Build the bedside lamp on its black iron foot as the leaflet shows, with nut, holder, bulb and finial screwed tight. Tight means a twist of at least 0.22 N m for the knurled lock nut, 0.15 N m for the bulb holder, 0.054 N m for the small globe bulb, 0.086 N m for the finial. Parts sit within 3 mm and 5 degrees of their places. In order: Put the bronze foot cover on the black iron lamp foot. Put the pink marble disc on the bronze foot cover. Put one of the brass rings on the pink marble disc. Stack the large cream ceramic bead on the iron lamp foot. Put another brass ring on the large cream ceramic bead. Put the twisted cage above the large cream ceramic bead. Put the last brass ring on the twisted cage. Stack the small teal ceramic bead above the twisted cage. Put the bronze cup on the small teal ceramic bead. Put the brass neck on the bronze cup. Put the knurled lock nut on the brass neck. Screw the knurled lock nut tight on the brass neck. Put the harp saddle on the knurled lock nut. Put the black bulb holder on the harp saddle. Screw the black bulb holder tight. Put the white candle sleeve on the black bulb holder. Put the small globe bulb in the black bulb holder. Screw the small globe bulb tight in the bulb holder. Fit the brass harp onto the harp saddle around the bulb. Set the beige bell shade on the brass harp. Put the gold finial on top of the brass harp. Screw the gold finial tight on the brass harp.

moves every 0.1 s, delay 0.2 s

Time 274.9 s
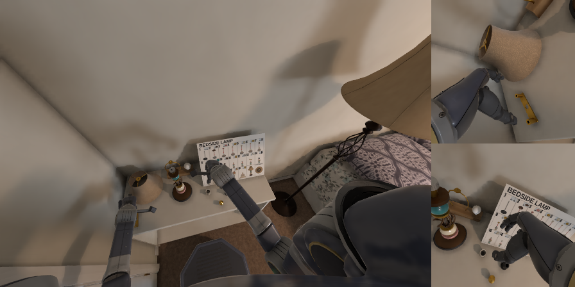C551 R488667340479598499495500600058t515510624i524583626m506583625r490540566l478540559e549632253 L385705307465593487533500406096t515509624i524398625m506397625r490460565l479461559e438631220

hold
L501500499
L501501497500500499500
L501502494499500498500e502500499
L501503492499500498500e505500500
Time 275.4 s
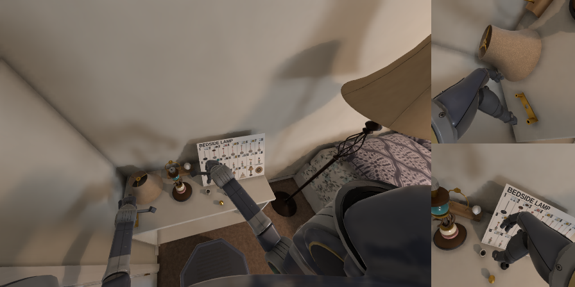C551 R488667340479598499495500600058t515510624i524583626m506583625r490540566l478540559e549632253 L385705307465593487533499406096t515510624i524397625m506397625r490460566l479461560e437631220

L502504491498499497500e506500500
L503505489498498496500e506501500
L503505487498498495500e507501500
L503505487498499494500e508500500
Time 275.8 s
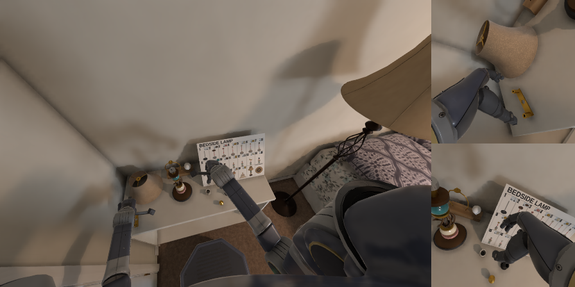C551 R488667340479598499495500600058t515510624i524583626m506583625r490540566l478540559e549632253 L385707303469594485534496406096t515510624i524397625m506397625r490460566l479461560e439631219

L505505488498499494500e508500501
L506505489498499493500e509501502
L506504490499500493500e509501502
L506503491501500493500e509500502
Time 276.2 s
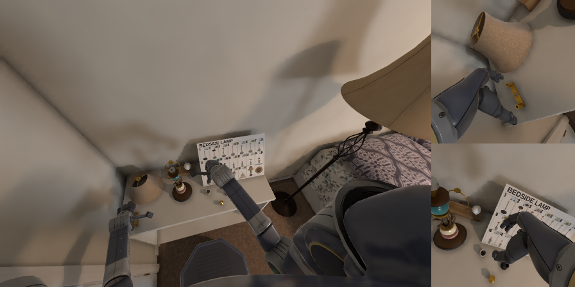C551 R488667340479598499495500600058t515510624i524583626m506583625r490540566l478540559e549632253 L387709298478596481535490407096t515510624i524397625m506397625r490460566l479461560e442631219

L505501493502500493500e509500503
L505500495502500493500e508501505
L504498497503501493500e507501505
L503497499504501494500e506500505
